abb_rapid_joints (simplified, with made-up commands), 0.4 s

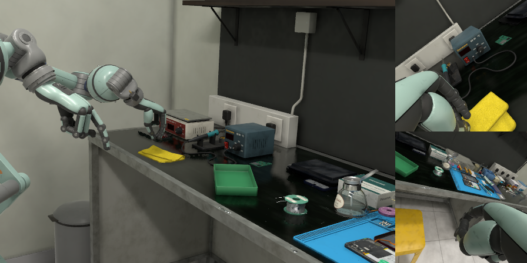R joints 92 57 -80 130 -117 84 -112, 488 -187 192, 1 0 -100, 100 9 1, 0, tips 33 78 94, 29 109 121, 5 40 64, -10 38 59. L joints 38 63 -40 125 28 -105 87, 493 389 78, 7 8 -99, -66 -74 -10, 1, tips 15 -39 124, 23 -55 126, 6 -55 125, -10 -40 66. Torso joints 319. Camera 911 -1066 460, -18 95 -23, 98 20 4
T_ROB_R: MoveAbsJ [92.2,57.2,-80.0,130.1,-116.9,83.5,-112.4], v10, fine, tool0;
T_ROB_R: g_MoveTo 0.0;
T_ROB_R: Set_thumb [32.9,78.0,94.5];
T_ROB_R: Set_index [28.7,109.5,121.4];
T_ROB_R: Set_middle [5.4,40.1,63.9];
T_ROB_R: Set_ring [-10.0,37.5,58.6];
T_ROB_L: MoveAbsJ [37.7,62.7,-39.7,124.9,28.4,-104.9,87.3], v10, fine, tool0;
T_ROB_L: g_MoveTo 1.1;
T_ROB_L: Set_thumb [14.7,-39.0,124.2];
T_ROB_L: Set_index [23.4,-55.3,125.5];
T_ROB_L: Set_middle [6.3,-54.7,124.9];
T_ROB_L: Set_ring [-10.0,-40.0,65.9];
Set_torso [318.6];

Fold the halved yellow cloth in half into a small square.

T_ROB_R: Set_thumb [32.9,77.9,94.4];
T_ROB_R: Set_index [28.9,109.2,121.7];
T_ROB_R: Set_middle [5.3,39.9,64.4];
T_ROB_R: Set_ring [-10.0,37.7,58.8];
T_ROB_L: MoveAbsJ [37.3,62.3,-39.6,124.5,29.0,-105.1,87.7], v10, fine, tool0;
T_ROB_L: g_MoveTo 14.0;
T_ROB_L: Set_thumb [14.5,-31.2,124.5];
T_ROB_L: Set_index [23.4,-62.3,125.6];
T_ROB_L: Set_middle [6.4,-63.0,125.1];
T_ROB_L: Set_ring [-10.0,-40.1,66.4];
